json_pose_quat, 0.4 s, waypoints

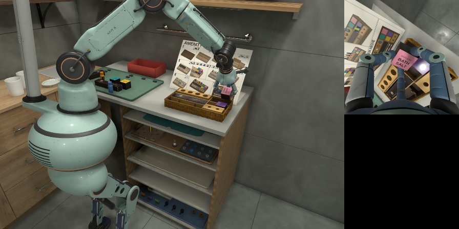R 443 -473 941, 53 -1 -85, -85 0 -53, 41, tips 0 -24 145, 28 13 147, -28 14 147. Base. Camera -613 -718 1390, 77 40 -50, 47 -88 2
{"arm": {"position": [0.443, -0.473, 0.941], "rotation": [0.192, -0.679, 0.682, -0.195], "gripper": 0.041, "thumb": [0.000, -0.024, 0.145], "index": [0.028, 0.013, 0.147], "middle": [-0.028, 0.014, 0.147]}, "base": [0.000, 0.000, 0.000]}

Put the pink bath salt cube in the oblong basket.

{"arm": {"position": [0.446, -0.472, 0.939], "rotation": [0.162, -0.686, 0.689, -0.165], "gripper": 0.027, "thumb": [0.000, -0.023, 0.145], "index": [0.018, 0.011, 0.144], "middle": [-0.018, 0.010, 0.144]}}
